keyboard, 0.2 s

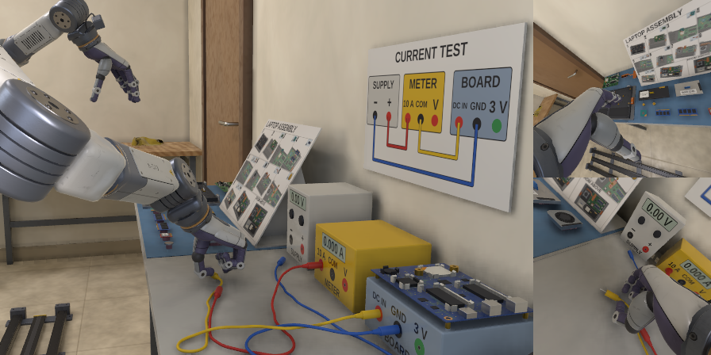R -84 331 915, -5 99 14, 83 -4 56, 8, tips 18 31 106, 18 64 108, 6 44 74, -10 41 66, -21 39 59. L -382 11 1335, 0 100 0, -70 0 -71, 96, tips 15 12 123, 21 -106 124, 4 -106 125, -13 -107 122, -28 -104 102. Base. Camera 1138, 0 16 99, 100 -1 0

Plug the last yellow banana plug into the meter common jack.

R> f8 x1
